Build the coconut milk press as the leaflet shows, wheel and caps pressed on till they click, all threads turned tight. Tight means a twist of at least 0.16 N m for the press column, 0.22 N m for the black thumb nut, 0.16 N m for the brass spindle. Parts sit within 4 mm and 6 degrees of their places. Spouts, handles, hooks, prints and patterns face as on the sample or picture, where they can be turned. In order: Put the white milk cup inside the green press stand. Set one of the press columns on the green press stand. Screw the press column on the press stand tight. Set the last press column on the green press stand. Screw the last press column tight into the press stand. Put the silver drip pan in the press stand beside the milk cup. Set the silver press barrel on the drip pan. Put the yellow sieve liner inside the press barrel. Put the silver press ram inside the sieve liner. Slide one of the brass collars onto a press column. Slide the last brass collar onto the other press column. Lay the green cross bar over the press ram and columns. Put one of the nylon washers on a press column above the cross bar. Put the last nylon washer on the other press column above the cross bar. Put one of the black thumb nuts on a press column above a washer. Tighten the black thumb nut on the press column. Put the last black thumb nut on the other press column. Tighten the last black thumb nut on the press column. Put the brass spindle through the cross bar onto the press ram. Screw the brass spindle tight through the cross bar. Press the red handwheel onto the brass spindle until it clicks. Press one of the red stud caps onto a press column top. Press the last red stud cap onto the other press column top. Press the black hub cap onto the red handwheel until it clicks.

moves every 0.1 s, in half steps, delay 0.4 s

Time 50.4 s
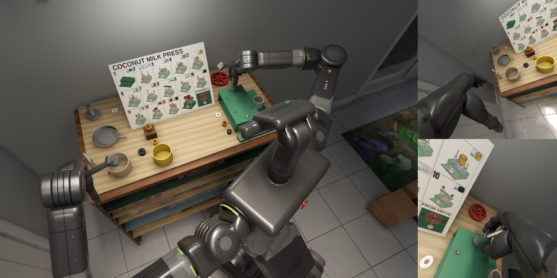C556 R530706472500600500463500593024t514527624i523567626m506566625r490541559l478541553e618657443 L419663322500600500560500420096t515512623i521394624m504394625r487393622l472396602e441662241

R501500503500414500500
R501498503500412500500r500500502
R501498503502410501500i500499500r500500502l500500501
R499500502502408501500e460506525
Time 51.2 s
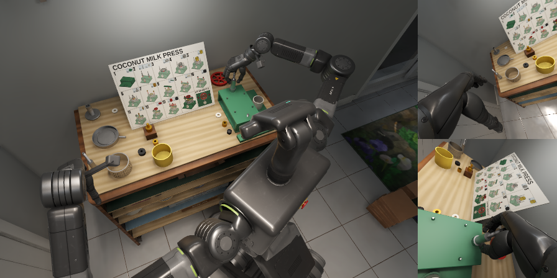C556 R531706472500600501400500493024t515527624i523566625m506566625r490540565l478540559e624664441 L419663322500600500560500420096t515512623i521394624m504394625r487393622l472396602e441662241

R498498499503400499500
R499498497501414498500e413484513
R501498498501440498500
R502498501501474498500
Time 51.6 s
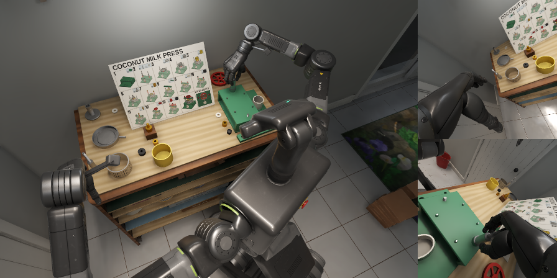C556 R530706472499600500442500419024t515527624i523566625m506566625r490540566l478540559e603663450 L419663323500600500560500420096t515512623i521394624m504394625r487393622l472396602e441662241

hold
hold
hold
hold
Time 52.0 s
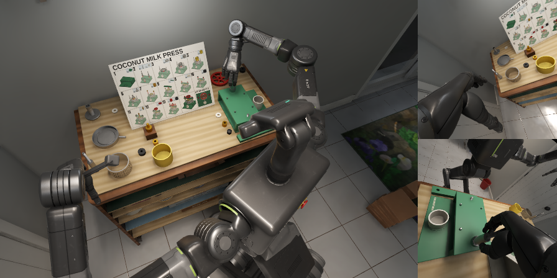C556 R530706472500600500482500402024t515527624i523566625m506566625r490540566l478540559e590661451 L418663323500600500560500420096t515512623i521394624m504394625r487393622l472396602e441662241

R501498498500504500500t500504500i500497500m500497500
R501498498500510500500t500505500i500496500m500495500
R503498499500526500500t500505500i500496500
R503498499502544501500t500500499i500495500m500495500e543498495
R503498499502570501500t501502500i500499500m500499500
